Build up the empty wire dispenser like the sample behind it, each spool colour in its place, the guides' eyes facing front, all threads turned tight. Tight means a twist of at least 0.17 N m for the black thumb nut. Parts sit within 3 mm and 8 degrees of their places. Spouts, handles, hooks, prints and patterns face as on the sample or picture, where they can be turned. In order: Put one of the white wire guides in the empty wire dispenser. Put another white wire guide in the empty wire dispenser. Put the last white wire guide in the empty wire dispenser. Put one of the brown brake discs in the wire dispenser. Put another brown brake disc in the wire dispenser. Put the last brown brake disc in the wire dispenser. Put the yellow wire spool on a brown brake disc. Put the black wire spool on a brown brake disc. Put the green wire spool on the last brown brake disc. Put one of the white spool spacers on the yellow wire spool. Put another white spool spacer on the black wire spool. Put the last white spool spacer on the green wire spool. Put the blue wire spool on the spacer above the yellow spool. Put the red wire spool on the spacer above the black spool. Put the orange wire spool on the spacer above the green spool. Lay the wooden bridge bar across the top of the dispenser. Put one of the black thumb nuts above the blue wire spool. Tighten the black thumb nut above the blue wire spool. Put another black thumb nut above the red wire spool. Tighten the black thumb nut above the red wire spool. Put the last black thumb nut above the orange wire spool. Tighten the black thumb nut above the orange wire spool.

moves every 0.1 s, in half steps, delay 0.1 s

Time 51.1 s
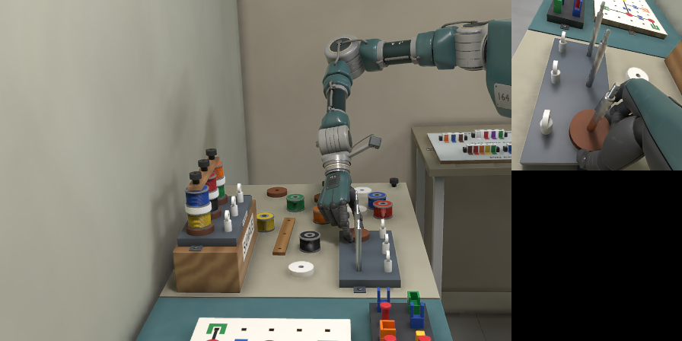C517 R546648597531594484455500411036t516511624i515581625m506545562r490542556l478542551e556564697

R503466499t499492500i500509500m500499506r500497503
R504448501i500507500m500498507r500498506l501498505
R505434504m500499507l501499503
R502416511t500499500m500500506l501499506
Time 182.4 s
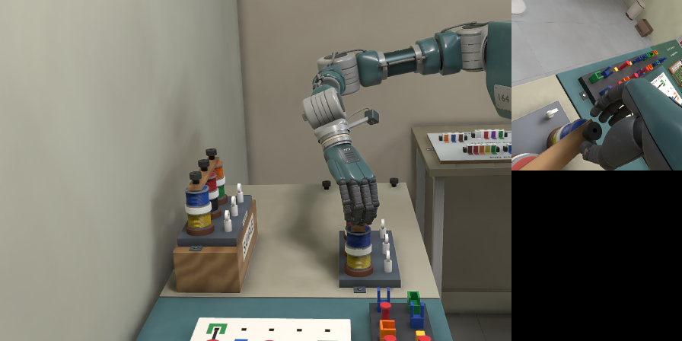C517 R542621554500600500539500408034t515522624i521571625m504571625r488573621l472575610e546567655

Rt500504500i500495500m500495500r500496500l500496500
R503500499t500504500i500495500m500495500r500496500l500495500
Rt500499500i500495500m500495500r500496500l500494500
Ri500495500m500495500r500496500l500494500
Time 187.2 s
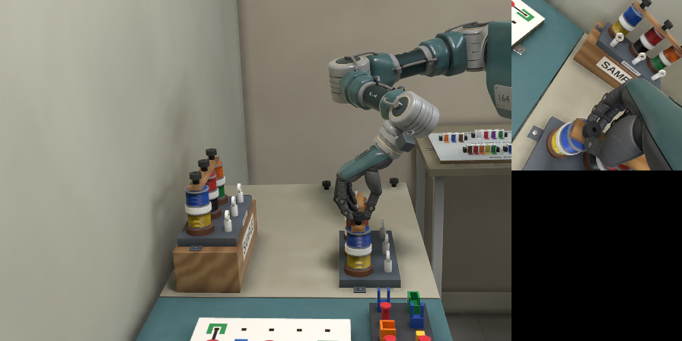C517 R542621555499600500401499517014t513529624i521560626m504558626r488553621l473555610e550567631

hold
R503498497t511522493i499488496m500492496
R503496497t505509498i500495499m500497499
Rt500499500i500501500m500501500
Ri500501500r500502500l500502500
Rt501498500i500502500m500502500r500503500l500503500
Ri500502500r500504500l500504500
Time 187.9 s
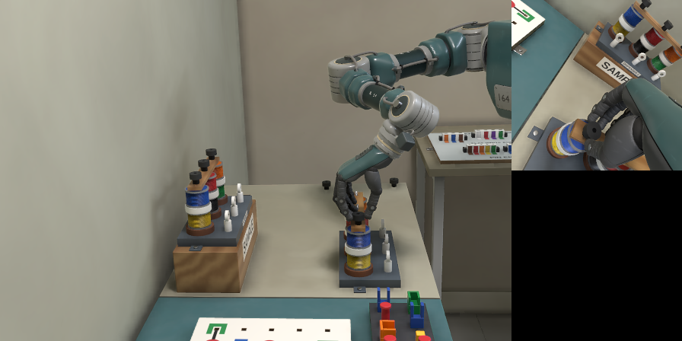C517 R542621554499600500402499517019t511527624i521562626m504560627r488554621l473555610e550567631

R503498499t502496499i500505499m500505499r500506500l500506500
R502496501t502492500i500509499m500509499r500516500l500513500
R502484505i500510500m500513499r500514500l500513500
R501472515500498500500t501496501m500509500
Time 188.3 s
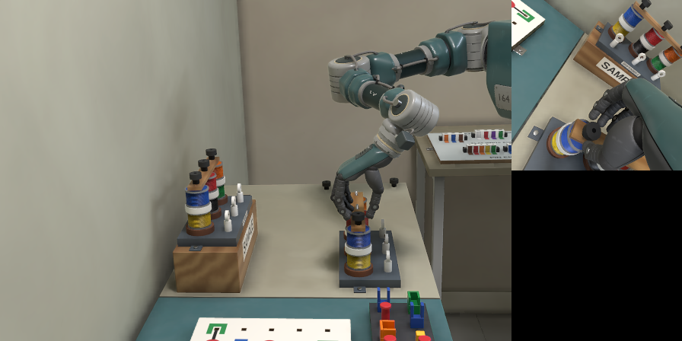C517 R542620554500600500402500518031t514522624i522569625m504567626r488565621l473566610e550567631

R499468536500492500500t501499500r500506500l500508499
R496472559500488500500m500501500r500504500
R493482583500484500500e481482592
R494494598500482500500
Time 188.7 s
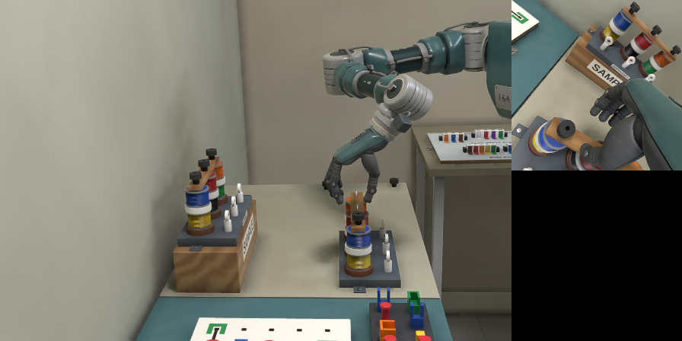C517 R541614564500600500401500511039t515520624i522574626m504574626r488574621l473576609e548564640

R493504607502480501500
R495510607503480499500
R495514606501480498500e515500632
R495518606500480500500e527498635
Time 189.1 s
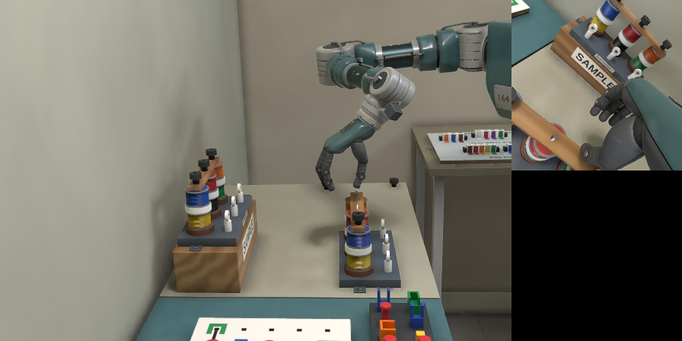C517 R539615587500600500400500497039t515520624i522574626m504574625r488574621l473576609e546563665

R497520606502478501500e539498631
R500522605503480499500e550496631
R500524605501480498500
R498524604500480500500
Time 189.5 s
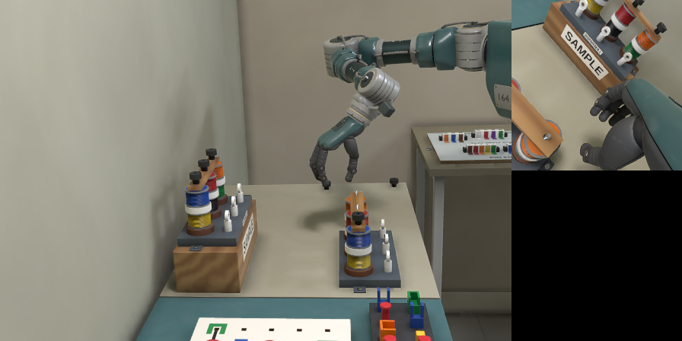C517 R538620610500600500402500481039t515520624i522574626m504574625r488574621l473576609e554562693

R500524605500480500500
R502524606500480500500
R502526606500480500500
R504526607502480501500
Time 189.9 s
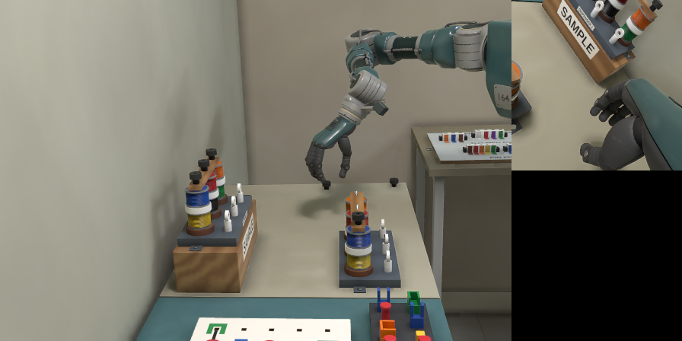C517 R538625632500600500406500467039t515520624i522574626m504574625r488574621l473576609e572561719

R504526605502480501500
R504528605500480500500
R504528605500482500500
R507528604500482500500e591480536
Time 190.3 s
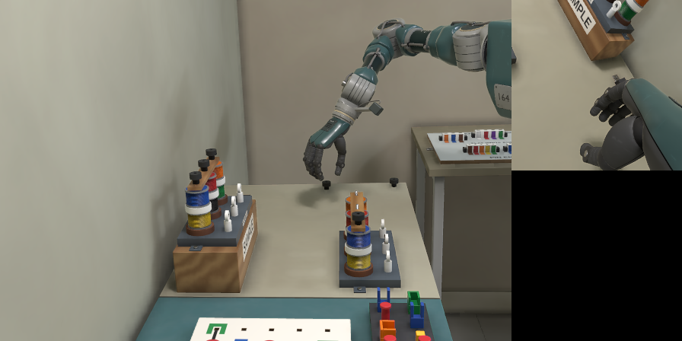C517 R538631655500600500412500453039t515520624i522574626m504574625r488574621l473576609e595557734

R509530602500480500500e582478526
R508530602500480500500e566476517
R509530598500480500500
R507528591500482500500
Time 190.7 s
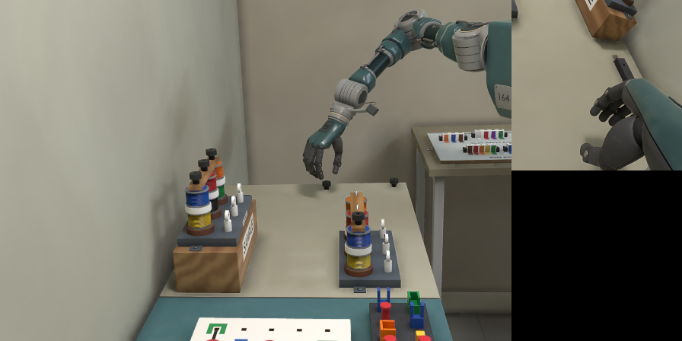C517 R540638677501600500419501441039t515520624i522574626m504574625r488574621l473576609e612552740

R506528578502484501500
R506528560502486501500
R505526536
R504524517500496500500
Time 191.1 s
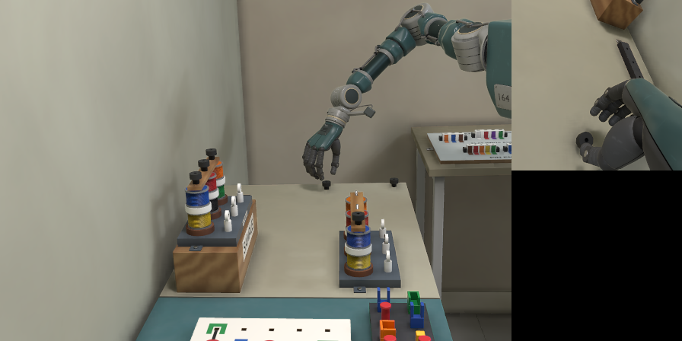C517 R541644693500600500426500433039t515520624i522574626m504574625r488574621l473576609e617549741

R503516503
hold
hold
hold
hold
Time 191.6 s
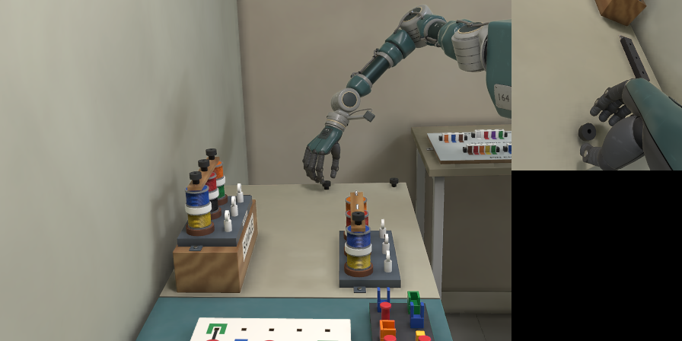C517 R541647695500600500426500432039t515520624i522574626m504574625r488574621l473576609e617550741

hold
R502498494
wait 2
R501498496
hold
R501500496t500502501i499497500m500497500r500498500l500497500
R501508496t500505501i499494500m500495500r500495500l500494500
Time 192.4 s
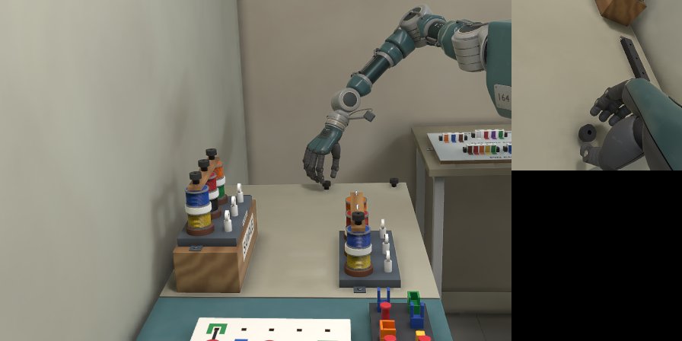C517 R541646694500600500426500432039t515520624i522574626m504574625r488574621l473576609e617550741

R501516498m500495500
R501518498t500506500i500494500m500495500r500495500l500495500
R501514498t500506500i500494500m500495500r500495500l500495500
R501508496t500506500i500494500m500495500l500495500
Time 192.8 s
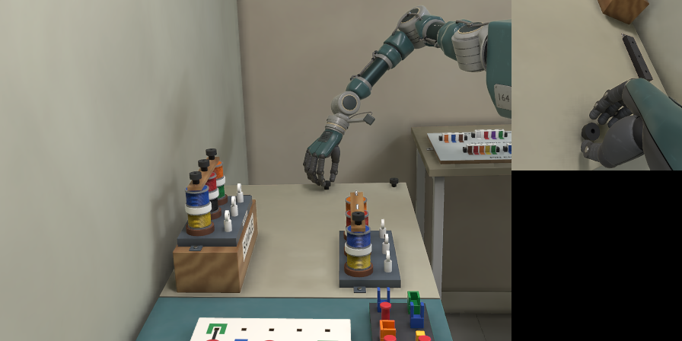C517 R541649694500600500426500432028t515525625i521568626m504568625r488569621l473570609e615551740

Rt500506500i500494500m500495500r500495500l500495500
Rt500501500i500498500m500495500r500496500l500496500
Rm500494500r500495500l500496500
Rt501506499i500495499m500499500r500493500l500494500
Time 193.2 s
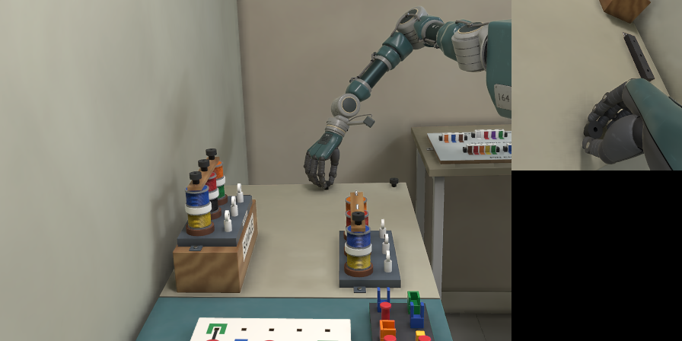C517 R541650694500600500426500432019t514529625i521563626m504563626r488563621l472564609e614551740

Rt501512497i500493498m500500499r500494500
Rt501515496i500493498m500500498
R503492486t501513497m500498499
R502482473i500492498m500497499
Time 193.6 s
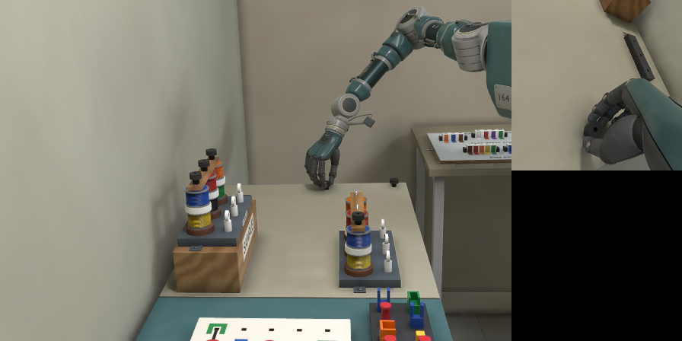C517 R541650694500600500426500432018t514530625i521563626m504563626r488556621l472558609e614551740

R503474454
R504470435t502511497i499491497m500496498e488498498
R506466414e481508495
R504462401t502512496e474518494
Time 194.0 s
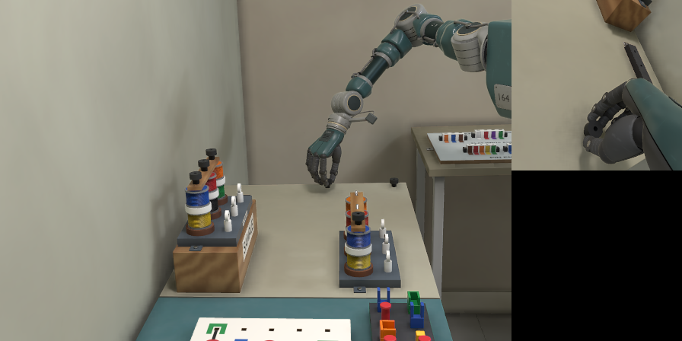C517 R541646686501600500426501432017t514530625i522563626m504563626r488556621l472558609e613549740

R505462393
R504460392499500502500
R505460393i500491497
R507460395t502513496
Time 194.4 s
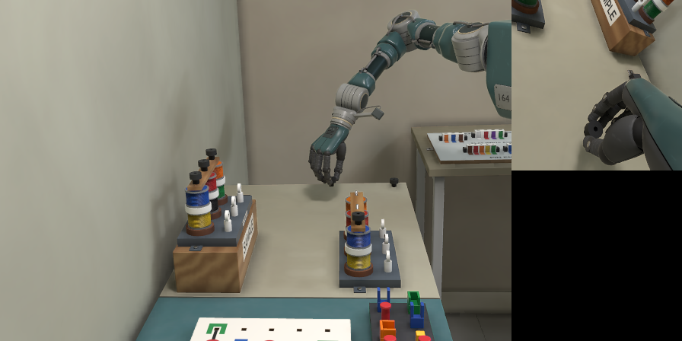C517 R542638664500600500427500432017t515530624i521563626m504562625r488556621l472558609e606553738

R507460393i500490497
R507460393
R505460393
R505460394t502514496i499490497
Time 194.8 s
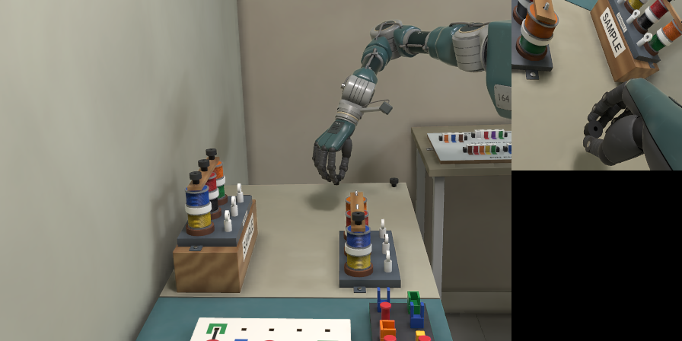C517 R543629642500600500427500432017t515530624i522563626m504562625r488556621l472558609e591558732

R507460393e412514434
R507462393e412506423
R507464393
R507466393
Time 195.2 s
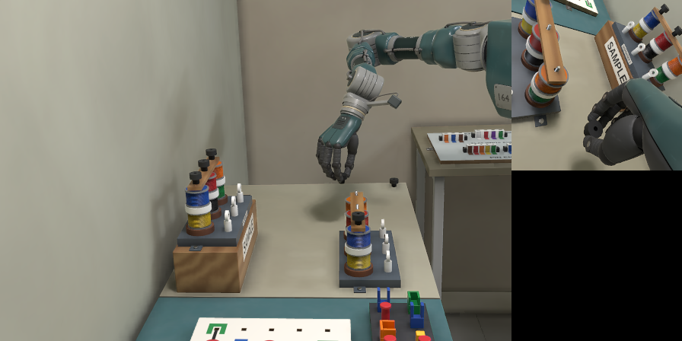C517 R543621619500600500427500432017t515531624i522563626m504562625r488556621l472558609e571562718

R507466393
R508470391e436496400
R507476393
R506482397
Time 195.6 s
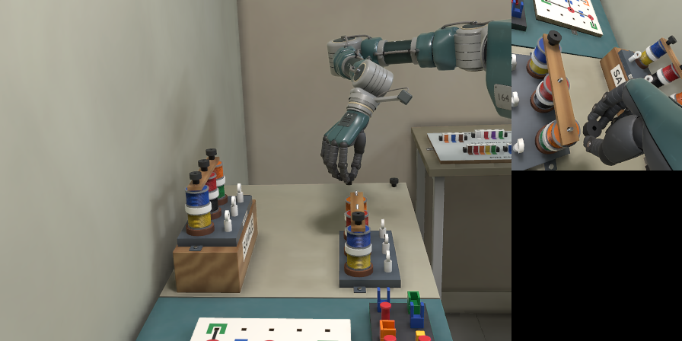C517 R544615597500600500427500432016t514531624i522563626m504561624r488556621l472558609e555562696

R507494410
R507508428
R505520455
R502524477
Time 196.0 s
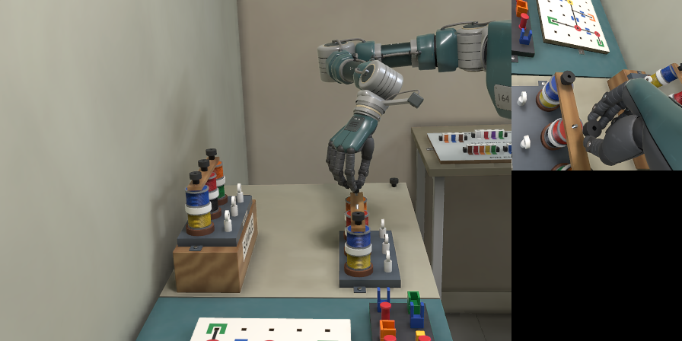C517 R545613577500600501427501432016t514531624i522563626m504561624r488556621l472558609e548563676

R503516493
Ri499488497
R503500499
hold
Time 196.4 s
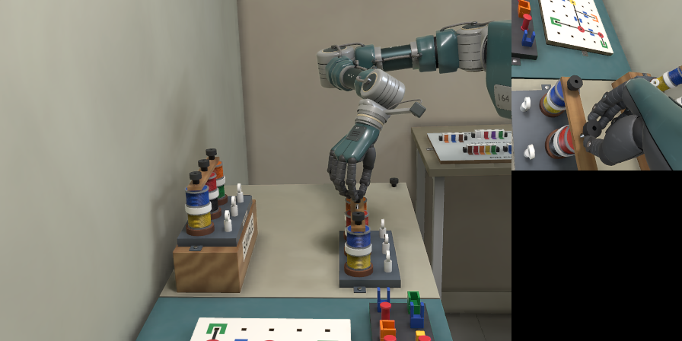C517 R545617575500600500427500432016t514531624i522563626m504561624r488556621l472558609e548566673

hold
hold
R502498501
hold
R504498501
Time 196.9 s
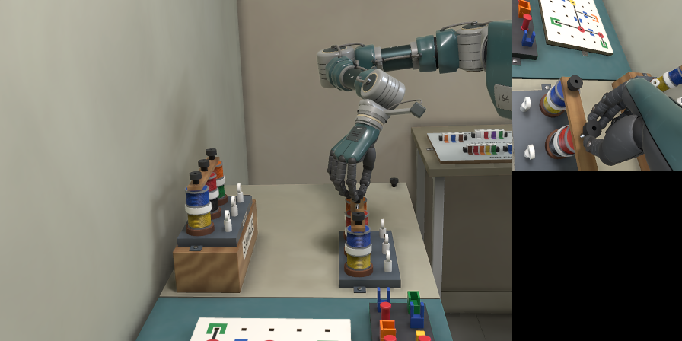C517 R545617575500600500427500432016t514531624i521563626m504561624r488556621l472558609e548566673

Re500494500
hold
R503500499
R502502501496500499500
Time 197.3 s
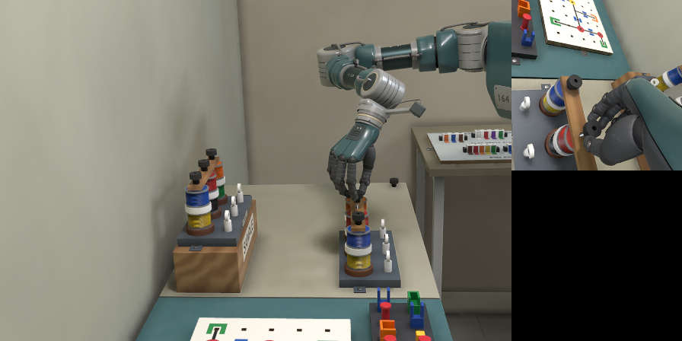C517 R545617575500600500427500432016t514531624i521563626m504561624r488556621l472558609e547565673

R500502506486500497500
R501504509483500495500
R502506507t504514497i499488496m501499500
R503506499496500499500
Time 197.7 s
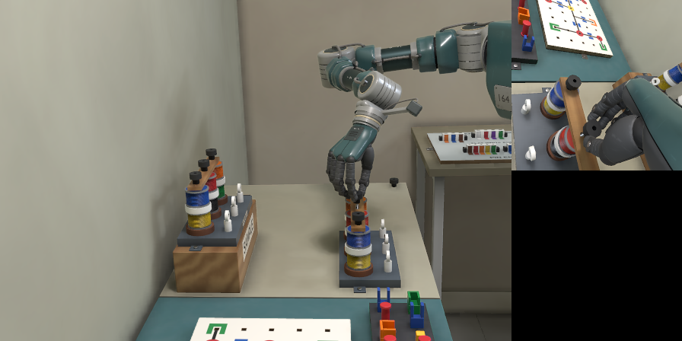C517 R545617576502600493427497432016t514531624i521563626m504561624r488556621l472558609e549567678

R504508495
R503510497
R502512501
R502510501
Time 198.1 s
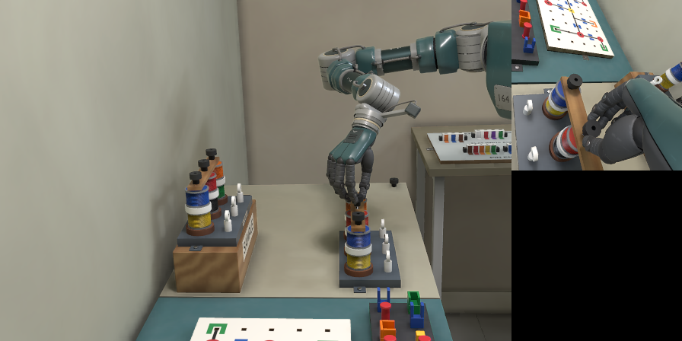C517 R545619576503600491427496432016t515531625i521563626m505561625r488556621l472558609e549568679

hold
hold
R503500499
hold
hold
R503500499
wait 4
Rt501511497i499490497
Rt500504499i500497499m500499500
Rt500499500i500501500m500501500r500501500l500501500
Rt500499500i500501500m500502500r500502500l500502500
Rt500498500i500502500m500503500r500503500l500503500
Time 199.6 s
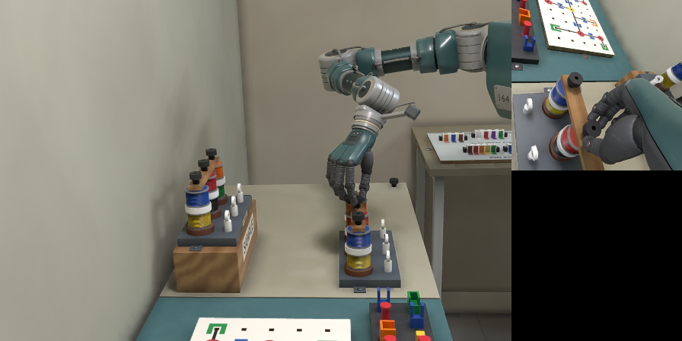C517 R545620576503600491427496432018t515529625i522564626m505562625r488556621l472558609e549569679

Rt500498500i500502500m500503500r500503500l500503500
Rt501495499i500506499m500506500r500507500l500507500
Rt500492499i500508499m500509500r500512500l499513500
Rm500507500r500512500l500510500
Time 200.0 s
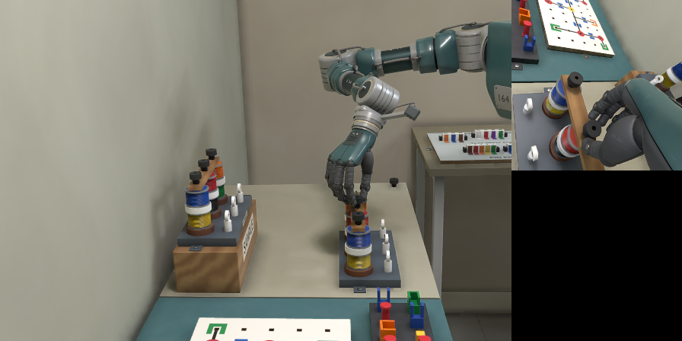C517 R545620576503600491427496432027t515526624i522568626m505567625r488562621l472564609e549569679

Rt500497500i499503500l500508500
R506498496502500501500r500504500
R522500481509500504500
R539502466517502505500i500499500
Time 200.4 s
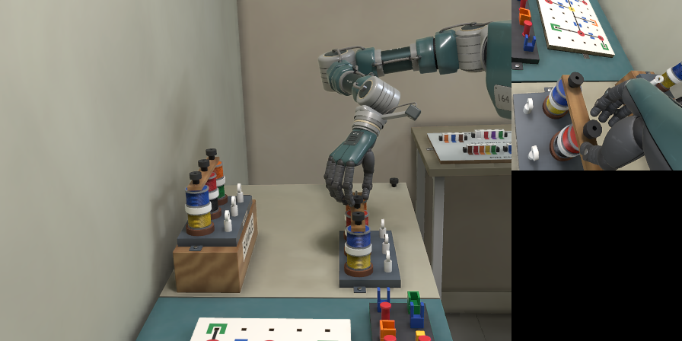C517 R545620575503600492426497432036t515521624i521573626m504572625r488573621l472574609e549569679

R550502466516502504500
R546500481507500503500
R511500517
R472500545
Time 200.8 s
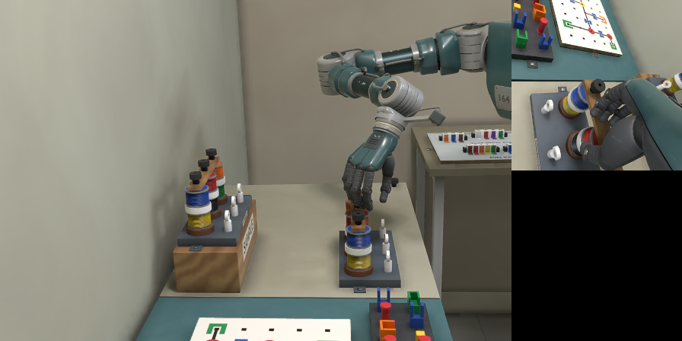C517 R554620570500600501426500432036t515521624i521572626m505572625r488573621l472575609e547569667

R448500561e513488578
R448500557m499499500r499495500e514486570
R452500518r500498500e505494526
R463500473i499495499e494498478
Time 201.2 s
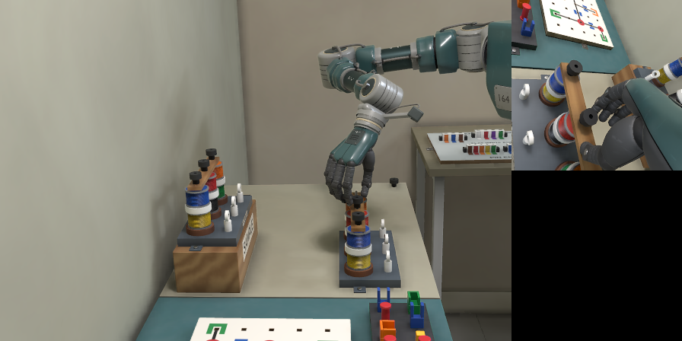C517 R544620581500600500426500432037t515521624i521575626m504573625r487573622l472575609e549567679

R502500441r500501500e487502446
R542500437r500501500e488506437
R574500460i500501500e493510452
R577500489t504505500e498510478
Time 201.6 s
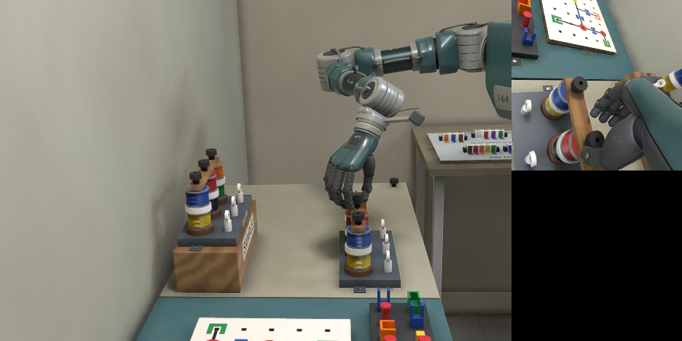C517 R546620570500600501426501432038t514519624i521572625m504572625r488573622l472575609e547567670

R533500526t501501500e503500520
R479498548
R449500559
R445500558r499495499
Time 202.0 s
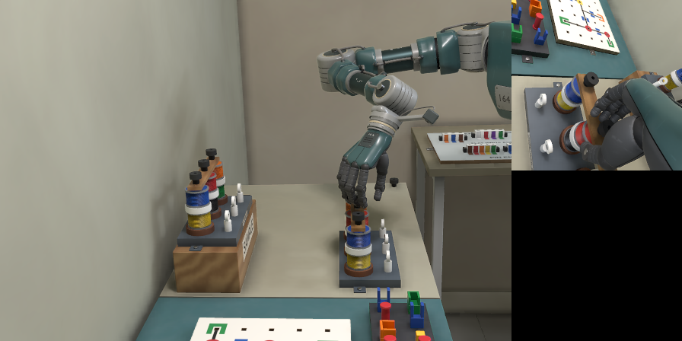C517 R550620575500600500427500432038t515521624i521572625m504576626r488575622l472575609e547567671

R451500520
R463500473i499495500
R502500439i500498500
R542500437e487502439
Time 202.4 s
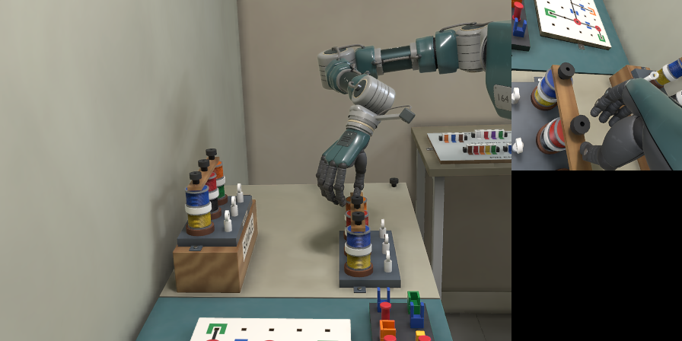C517 R540621577500600500426500432036t515521624i521572625m504572625r487572621l472575609e549567677

R573498462e492502454
R576498491t503505500e497506480
R533500526t501502500i500501500e504502519
R479500548
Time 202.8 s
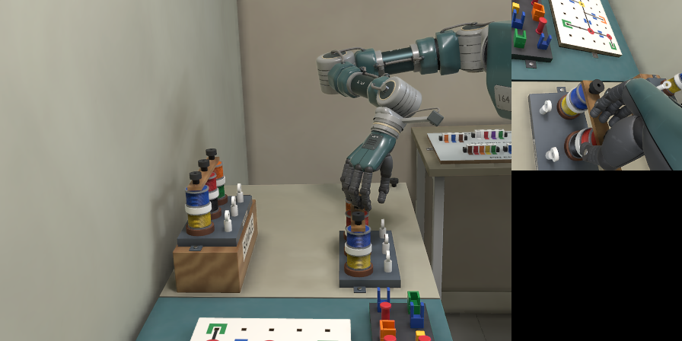C517 R554621570500600500427500432035t515521624i521572625m504572625r487573621l472575609e547568667

R449502559r500498500
R445502558r500495500
R450500519m500495499r500499500
R463500475i499495499
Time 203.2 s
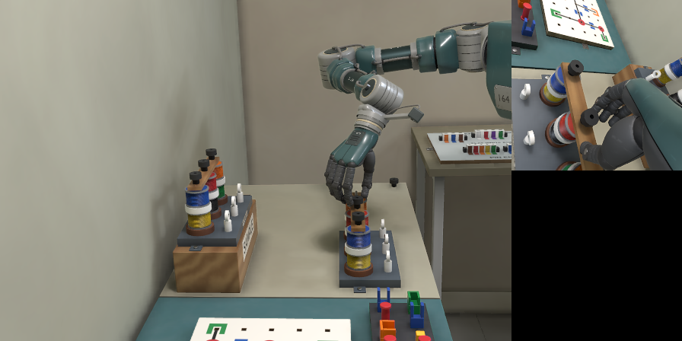C517 R544621581500600500426500432037t515522624i521575626m504573625r487573622l472575609e549567679

R502498441i500498500e487502446
R542500437e487502439
R574498460e492506454
R577498489e498506473
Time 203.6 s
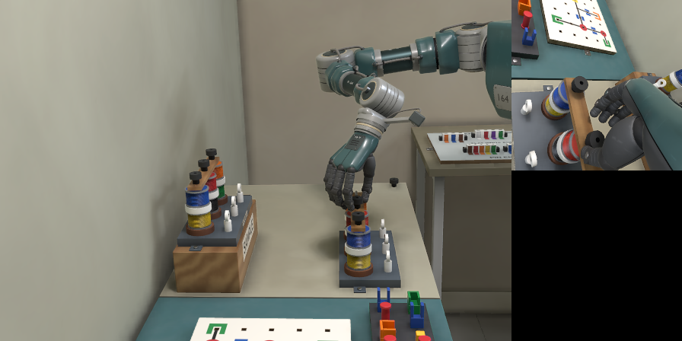C517 R546621571500600501426501432037t514519625i521572625m504572625r487573622l472575609e547567670

R531500525e503502520
R479500548e508496557
R448500561e513492576
R445500558e515490572
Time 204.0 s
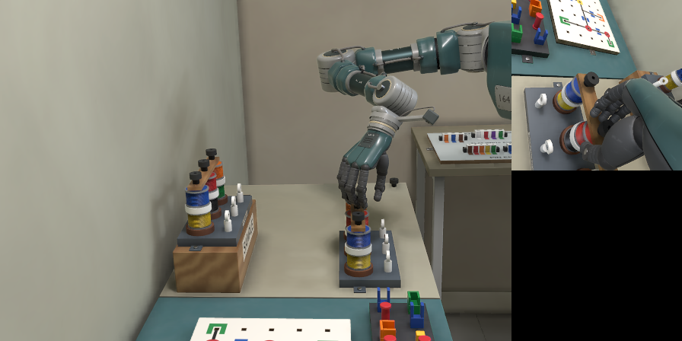C517 R550621575500600500427500432037t515522624i521572625m505576626r487575622l472575609e547568671

R451500520e506494524
R463502473e494498478
R500500440
R534498440500498500500
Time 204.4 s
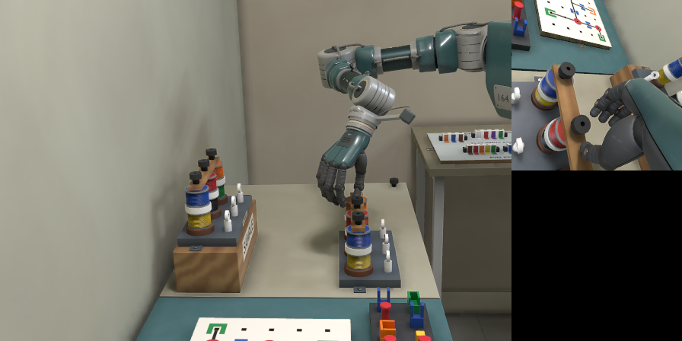C517 R540621577500600500426500432035t515522624i521572626m504572625r487573622l472575609e548566677

R535496481499484502500t501501500
R516494519499474502500t504505500
R501496530498480499500
R501498513498492499500
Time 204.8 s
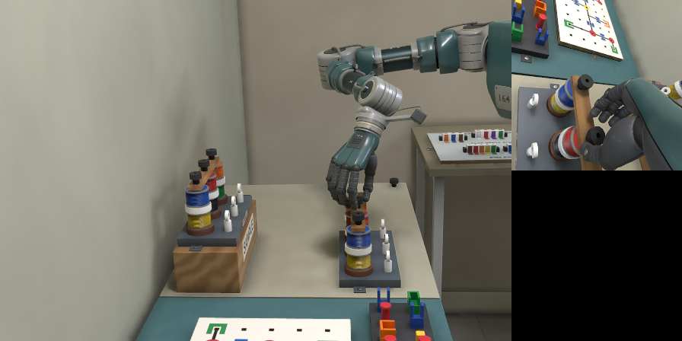C517 R545620574500600501435500424035t515521625i521572626m504572625r487573622l472575609e548567674

hold
hold
hold
R501500503
